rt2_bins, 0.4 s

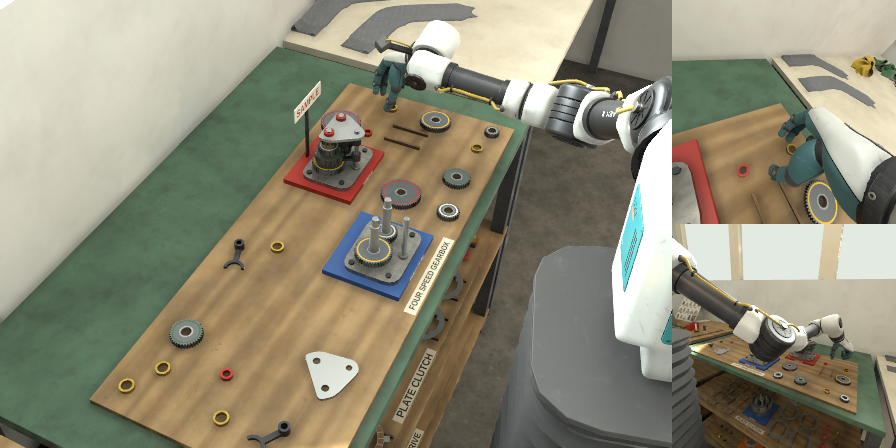R 479 -677 76, 25 13 -96, 41 -91 -1, 46, tips 15 16 125, 24 78 126, 6 77 125, -10 40 66, -21 39 60. Camera 298 713 1074, 14 -70 -70, -98 -21 1

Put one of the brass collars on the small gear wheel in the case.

0 122 97 107 130 124 104 132 128 128 128 128 128 128 128 128 128 128 128 128 128 128 128
